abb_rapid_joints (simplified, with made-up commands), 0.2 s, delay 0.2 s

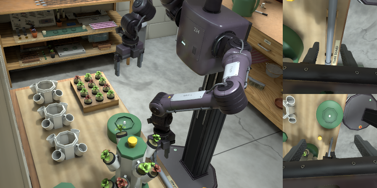R joints 140 8 -121 101 -57 45 78, 440 1 411, 0 0 -100, -97 -24 0, 110. L joints 94 49 -126 110 -66 -14 -122, 394 277 110, 0 17 -99, -100 2 0, 48. Torso joints 844. Base. Camera 926 983 1138, -39 -68 -62, -89 44 8
T_ROB_R: MoveAbsJ [140.4,7.8,-121.3,100.7,-57.3,44.8,78.4], v10, fine, tool0;
T_ROB_R: g_MoveTo 110.0;
T_ROB_L: MoveAbsJ [93.6,49.1,-126.3,110.2,-65.8,-14.3,-121.7], v10, fine, tool0;
T_ROB_L: g_MoveTo 48.1;
Set_torso [843.8];
Set_base [0.0,0.0,0.0];

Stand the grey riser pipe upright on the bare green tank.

T_ROB_R: MoveAbsJ [140.5,7.8,-121.1,100.7,-57.5,44.9,78.3], v10, fine, tool0;
T_ROB_L: MoveAbsJ [85.1,45.7,-125.1,103.7,-61.3,-18.0,-122.9], v200, fine, tool0;
Set_torso [842.8];
Set_base [-0.1,0.1,0.0];
